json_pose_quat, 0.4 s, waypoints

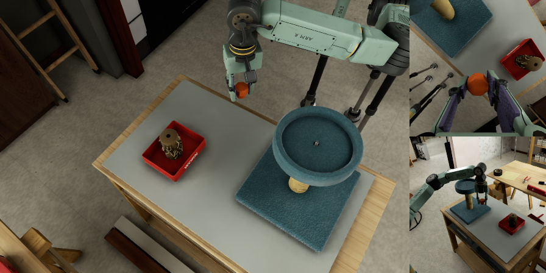R 680 -335 274, 0 0 -100, 54 -84 0, 37. Camera 1209 -169 922, -46 -26 -85, -38 92 -8
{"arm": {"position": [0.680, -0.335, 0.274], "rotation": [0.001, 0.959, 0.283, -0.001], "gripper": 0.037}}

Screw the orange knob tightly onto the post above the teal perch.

{"arm": {"position": [0.738, -0.216, 0.344], "rotation": [0.000, 0.886, 0.464, 0.000], "gripper": 0.000}}
